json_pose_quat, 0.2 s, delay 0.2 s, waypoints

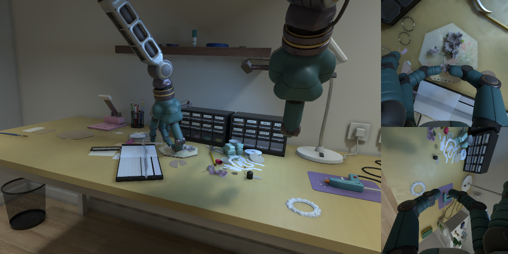R 627 -534 236, 64 -1 -77, 77 -1 64, 22, tips 0 -26 232, 37 164 207, 0 24 234, -37 164 207. L 883 -85 21, 26 -7 -96, -61 -78 -11, 18, tips 0 26 208, 37 -137 226, 0 -21 211, -37 -137 226. Camera -52 -492 349, 92 32 -22, 34 -94 5
{"right": {"position": [0.627, -0.534, 0.236], "rotation": [0.244, 0.670, 0.659, 0.240], "gripper": 0.022, "thumb": [0.000, -0.026, 0.232], "index": [0.037, 0.164, 0.207], "middle": [0.000, 0.024, 0.234], "ring": [-0.037, 0.164, 0.207]}, "left": {"position": [0.883, -0.085, 0.021], "rotation": [0.011, -0.935, 0.330, -0.133], "gripper": 0.018, "thumb": [0.000, 0.026, 0.208], "index": [0.037, -0.137, 0.226], "middle": [0.000, -0.021, 0.211], "ring": [-0.037, -0.137, 0.226]}}

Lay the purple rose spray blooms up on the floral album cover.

{"right": {"position": [0.626, -0.534, 0.236], "rotation": [0.247, 0.674, 0.653, 0.241], "thumb": [0.000, -0.027, 0.232], "middle": [0.000, 0.025, 0.235]}, "left": {"position": [0.882, -0.084, 0.016], "rotation": [0.012, -0.934, 0.330, -0.135], "gripper": 0.004, "thumb": [0.000, 0.025, 0.207], "index": [0.037, -0.144, 0.222], "middle": [0.000, -0.018, 0.209], "ring": [-0.037, -0.144, 0.222]}}
